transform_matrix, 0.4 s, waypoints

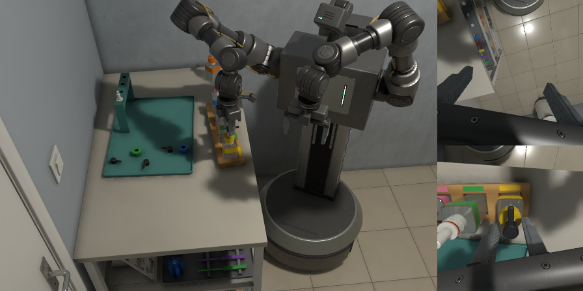R 393 -269 159, 0 0 -100, 69 72 0, 36. L 457 23 291, 0 0 -100, 0 100 0, 110. Base. Camera 1498 244 1289, -63 -32 -71, -42 91 -4
right matrix: -0.719 0.695 0.001 0.393 0.695 0.719 -0.001 -0.269 -0.002 0.000 -1.000 0.159; gripper: 0.036
left matrix: -1.000 0.000 0.000 0.457 0.000 1.000 0.000 0.023 0.000 0.000 -1.000 0.291; gripper: 0.110
base: 0.000 0.000 0.000

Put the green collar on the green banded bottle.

right matrix: -0.718 0.696 0.001 0.394 0.696 0.718 -0.002 -0.269 -0.002 -0.001 -1.000 0.168; gripper: 0.040
left matrix: -1.000 0.000 -0.002 0.458 0.000 1.000 0.000 0.023 0.002 0.000 -1.000 0.291
